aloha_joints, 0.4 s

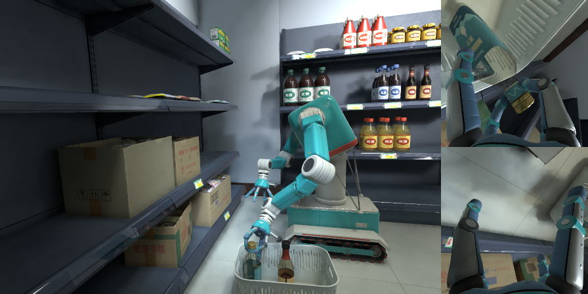R joints 54 -2 -55 83 19 -77 -2, 390 136 262, 11 35 -93, 28 89 37, 126, tips 0 -73 123, 95 0 110, 0 72 123, -95 0 110. L joints 11 59 -34 96 -15 -78 39, 355 608 227, 29 78 -55, -94 35 0, 22, tips 0 18 123, 83 0 118, 0 -17 123, -83 0 118. Torso joints 14. Camera 176 1565 772, 29 -95 -13, -96 -29 -4
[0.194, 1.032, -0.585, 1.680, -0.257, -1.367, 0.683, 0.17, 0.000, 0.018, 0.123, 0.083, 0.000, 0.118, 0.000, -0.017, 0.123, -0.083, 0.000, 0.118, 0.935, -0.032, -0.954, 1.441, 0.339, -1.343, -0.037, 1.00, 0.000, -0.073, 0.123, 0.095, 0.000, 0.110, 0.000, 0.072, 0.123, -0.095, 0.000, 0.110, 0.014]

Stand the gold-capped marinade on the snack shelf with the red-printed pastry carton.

[0.096, 1.200, -0.473, 1.972, -0.150, -1.491, 0.630, 0.06, 0.000, 0.002, 0.114, 0.077, 0.000, 0.121, 0.000, 0.004, 0.110, -0.077, 0.000, 0.121, 0.934, -0.031, -0.954, 1.440, 0.339, -1.341, -0.037, 1.00, 0.000, -0.073, 0.123, 0.097, 0.000, 0.109, 0.000, 0.072, 0.123, -0.097, 0.000, 0.109, 0.014]
